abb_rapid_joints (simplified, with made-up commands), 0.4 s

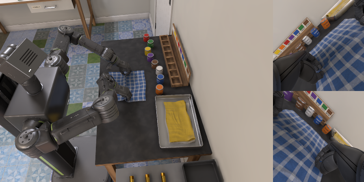R joints 94 -20 -113 88 58 -81 118, 403 200 11, 2 0 -100, 100 0 2, 1, tips 13 37 99, 15 48 103, 3 53 102, -11 55 103, -23 57 92. L joints 103 99 -124 126 49 -43 43, 404 392 11, 2 0 -100, -100 1 -2, 7, tips 13 -31 102, 17 -48 103, 3 -53 103, -10 -55 102, -23 -58 92. Torso joints 635. Base. Camera 501 -534 998, -2 62 -79, 100 -3 -5
T_ROB_R: MoveAbsJ [93.9,-20.5,-113.1,87.6,58.0,-80.5,117.5], v10, fine, tool0;
T_ROB_R: g_MoveTo 0.7;
T_ROB_R: Set_thumb [13.0,37.4,99.1];
T_ROB_R: Set_index [14.8,48.1,103.2];
T_ROB_R: Set_middle [3.2,53.3,101.7];
T_ROB_R: Set_ring [-10.8,55.5,102.6];
T_ROB_R: Set_little [-23.4,56.9,92.0];
T_ROB_L: MoveAbsJ [102.8,99.3,-124.3,126.2,49.0,-42.6,43.4], v10, fine, tool0;
T_ROB_L: g_MoveTo 7.1;
T_ROB_L: Set_thumb [13.1,-30.6,101.6];
T_ROB_L: Set_index [16.5,-47.8,102.9];
T_ROB_L: Set_middle [3.2,-52.8,103.3];
T_ROB_L: Set_ring [-10.4,-55.1,102.5];
T_ROB_L: Set_little [-23.0,-57.5,91.8];
Set_torso [635.4];
Set_base [0.0,0.0,0.0];

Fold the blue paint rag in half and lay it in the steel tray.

T_ROB_R: MoveAbsJ [93.4,-20.7,-113.5,87.0,57.9,-80.3,117.4], v10, fine, tool0;
T_ROB_R: g_MoveTo 0.0;
T_ROB_R: Set_thumb [17.6,62.2,84.7];
T_ROB_R: Set_index [15.6,23.7,93.5];
T_ROB_R: Set_middle [3.9,45.9,101.2];
T_ROB_R: Set_ring [-10.8,45.8,102.1];
T_ROB_R: Set_little [-23.5,46.9,91.9];
T_ROB_L: MoveAbsJ [102.5,99.1,-124.8,125.7,48.5,-41.8,43.7], v10, fine, tool0;
T_ROB_L: g_MoveTo 18.8;
T_ROB_L: Set_thumb [12.5,-21.6,104.2];
T_ROB_L: Set_index [17.9,-56.7,105.1];
T_ROB_L: Set_middle [3.3,-48.4,105.4];
T_ROB_L: Set_ring [-10.5,-45.6,102.5];
T_ROB_L: Set_little [-23.0,-49.1,91.8];
